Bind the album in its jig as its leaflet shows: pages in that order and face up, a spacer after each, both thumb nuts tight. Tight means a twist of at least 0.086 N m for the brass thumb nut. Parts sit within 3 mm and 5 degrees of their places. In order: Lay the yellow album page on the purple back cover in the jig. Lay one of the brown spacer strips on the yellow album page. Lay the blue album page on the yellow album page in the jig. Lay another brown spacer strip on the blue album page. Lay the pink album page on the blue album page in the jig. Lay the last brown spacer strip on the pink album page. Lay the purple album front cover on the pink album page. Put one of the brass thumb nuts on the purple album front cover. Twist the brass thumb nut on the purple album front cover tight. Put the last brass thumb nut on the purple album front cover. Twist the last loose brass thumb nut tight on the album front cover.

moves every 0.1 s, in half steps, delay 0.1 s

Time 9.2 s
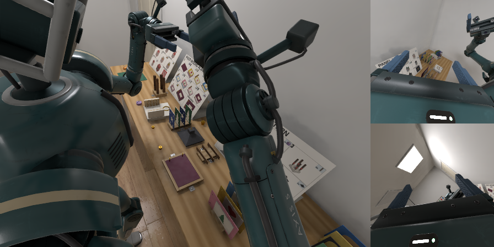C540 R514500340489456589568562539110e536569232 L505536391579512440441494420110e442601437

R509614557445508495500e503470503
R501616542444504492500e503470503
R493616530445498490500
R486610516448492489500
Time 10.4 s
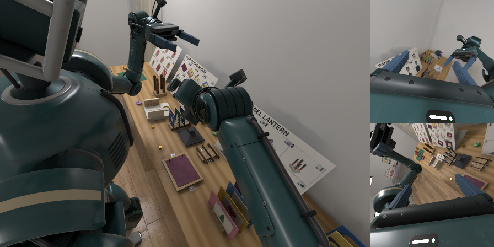C540 R507559349477551583580558487110e537554234 L505536391579512440441494420110e442601437

R489522486487490499500e500494504
R493514492492492498500e500492504
R495508496496496500500
hold
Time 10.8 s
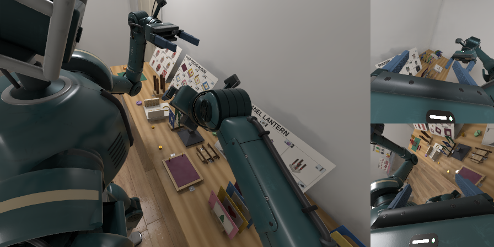C540 R505564346472558577582556488110e537553234 L505536391579512440441494420110e442601437

hold
R500500500500500500460 L508518488503502503460
R500500500500500500460 L519538473508504506460
R500500500500500500460 L528558458515508511460
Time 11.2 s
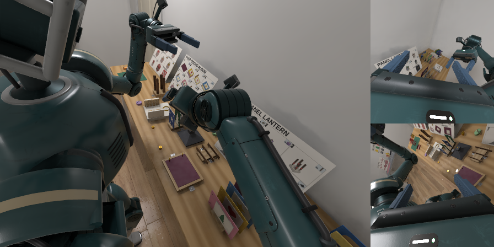C540 R504564346472558576582556488100e537553234 L506539389578515440440494420104e442602436

R500500500500500500460 L534574450518510513460
R500500500500500500460 L538584445520510514460
R500500500500500500460 L538584445519510515460e522510486
R500500500500500500460 L537582444519510515460e529510485
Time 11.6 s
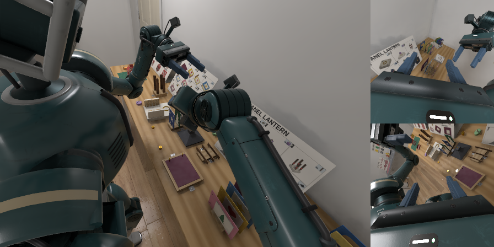C540 R504564346472558576582556488064e537553234 L514555378572530438435499424068e443604435

R500500500500500500464 L537582444520510514460e532508484
L536582446520510514467e535506481
L536582446519510515500
L538582447519510515500
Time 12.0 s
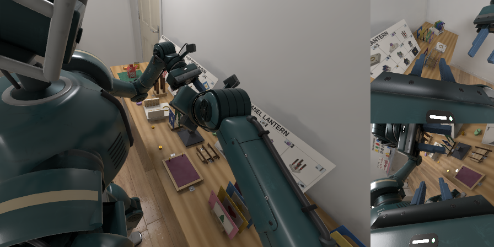C540 R504564346472558576582556487028e537553234 L522573366563547438429503430032e450606431

L538582447522510514500
L538582447522510514500
L536582446519510515500
L536582446519510515500
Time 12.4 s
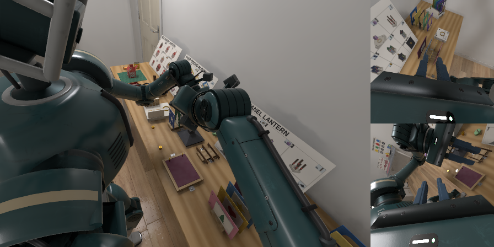C540 R504564346472558576582556487024e537553234 L531591354552563442423505436022e460607425

L537580449520510514500
L537580449520510514500
L535580448520510514500e544504448
L535580448519508515500
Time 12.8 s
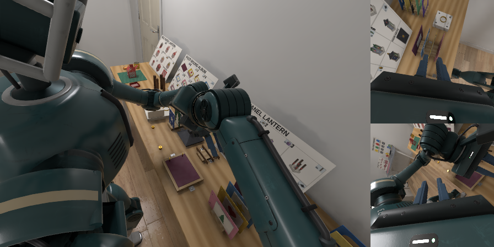C540 R504564346472558576582556487024e537553234 L539609342540576449418505443022e470607416

L537580449519508515500
L537580449518510513500
L535574452518510513500
L526558462515508511500
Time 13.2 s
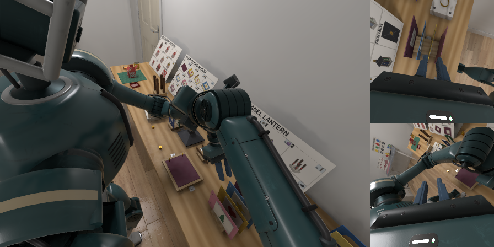C540 R504564346472558576582556487024e537552234 L547627330528587458413504450022e479607403

L518538475510504507500
L510520487505502503500
L505508494
L503504497500500500500
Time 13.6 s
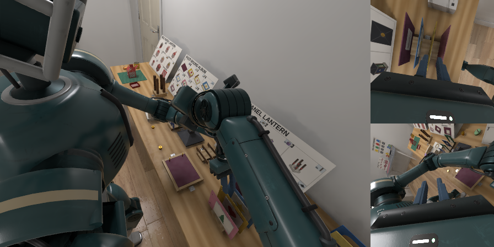C540 R504564346472558576582556487024e537552234 L550634325522591464412503453022e485605395

hold
hold
hold
L510528487
L519558473
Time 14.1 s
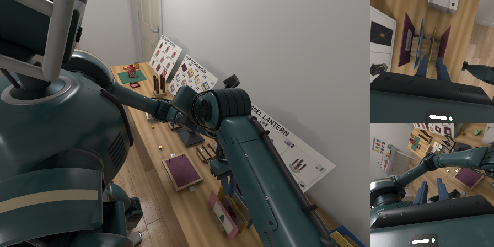C540 R504564346472558576582556488024e537553234 L551634325522591464412503453022e485605394

L520570470
L519562473498498499500
L514554478e495518467
L511546481
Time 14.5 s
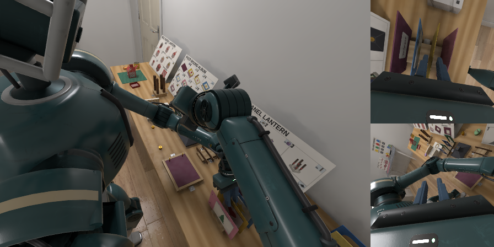C540 R504564346472558576582556487024e537552234 L555647319522591464412503453022e485608388

L505526489
L502508496
hold
L500500500500500500478
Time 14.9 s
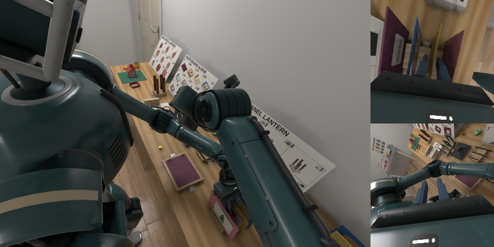C540 R504564346472558576582556488024e537553234 L556654317523590463412503453022e485609383

hold
hold
hold
hold
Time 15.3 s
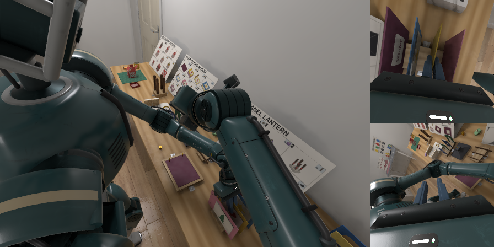C540 R504564346472558576582556488024e537553234 L557654317523590463412503452005e485609383

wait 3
L500490500
L500480500
L500468500
L500460500
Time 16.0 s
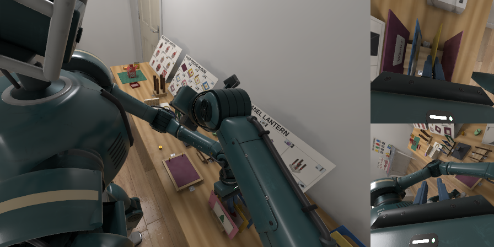C540 R504564346472558576582556488024e537553234 L557652317523590463412503453004e485609384

L502454501
L502446501
L502424501
L499406502
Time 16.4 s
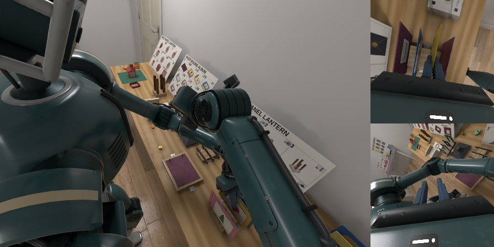C540 R504564346472558576582556488024e537553234 L557642317523590463412503453004e488605385

L493406510495500502500
L485418524489502504500e502488525
L469438543480504504500
L458454558473504505500
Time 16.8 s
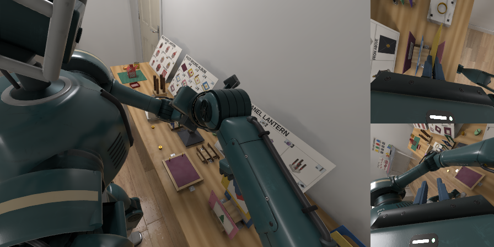C540 R504564346472558576582556488024e537553234 L555622320522589460412500453004e490600389

L450464572468504507500
L445468576465504508500
L444470578464504507500
L444470578464506507500e429534553
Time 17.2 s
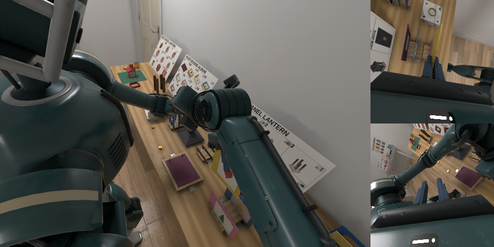C540 R504564346472558576582556488024e537553234 L544613334517579441411486457004e480606404

L444470580464506507500e428530546
L444470580464504507500e430524543
L444468580464504507500e432520539
R501502503 L443468582464506507500e436516534
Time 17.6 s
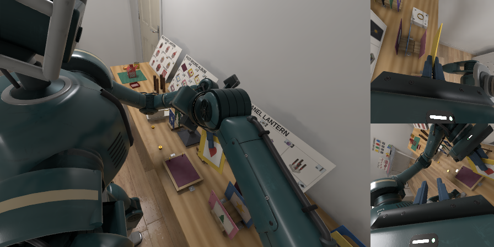C540 R504564346472558576582556488024e537552234 L532606352511561421411471466004e465612415

R507512514505502498500 L445468582464506507500e438514529
R515524529512502497500 L445466582464504507500e441510523
R523540546520502496500 L444466584464504507500e445508519
R531550558525504494500 L446466585464506507500e449502521
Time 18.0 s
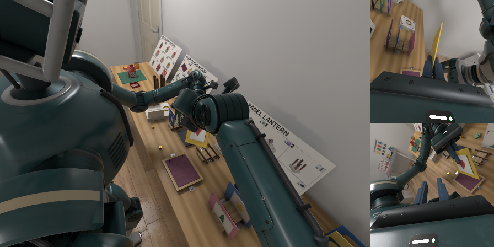C540 R506567349473555579582556489024e537555235 L520599370505538408411459478004e451615422

R534556564528504493500 L445466587462506507500e446490532
R533554562528504493500 L449468582464504506500e448486531
R527544547522504495500 L458474567472504505500e463490518
R519528531515502496500 L471482544480502504500e475490515
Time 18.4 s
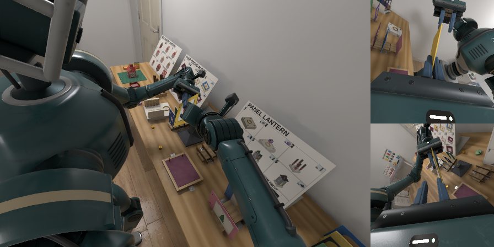C540 R513578363478540589585553497024e540565241 L508591388500513401413451493004e440613428

R511516518510502498500 L485490524489502504500e483488514
R505508509505502498500 L495496511495500502500e490488513
R503502503 L498498504
hold
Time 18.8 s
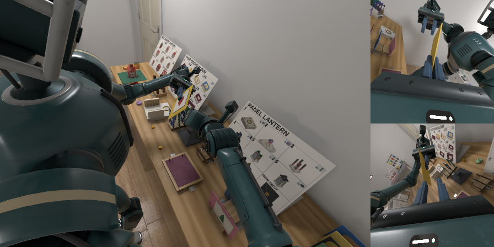C540 R516582367480533592586551500024e540570243 L504589395499503400414449499004e435611431

hold
hold
R476488524
R455482550
